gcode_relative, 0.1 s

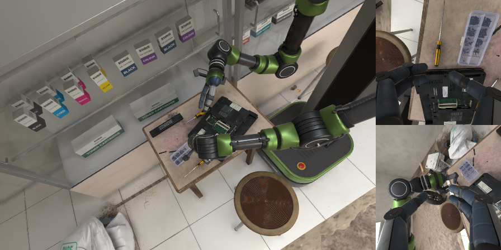R 557 -204 920, 73 42 -55, -15 -68 -72, 41, tips 0 -30 146, 12 28 147, -12 28 147. L 658 -118 719, 0 -1 -100, 17 -99 1, 37, tips 0 27 130, 12 -27 131, -12 -27 131. Camera 734 207 1608, -10 -48 -87, -84 51 -18

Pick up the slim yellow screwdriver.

T1 G91 G1 X0.1 Y0.9 Z1.5 A0.0 B0.0 C0.0 S32.6
T1 M100 (thumb) 0.0 -5.0 2.8
T1 M100 (index) 0.0 4.0 1.8
T1 M100 (middle) 0.0 4.1 1.8
T2 G91 G1 X0.9 Y0.3 Z-0.8 A0.0 B0.0 C0.0 S30.1
T2 M100 (thumb) 0.0 3.4 1.9
T2 M100 (index) 0.0 -2.8 0.9
T2 M100 (middle) 0.0 -2.7 1.0
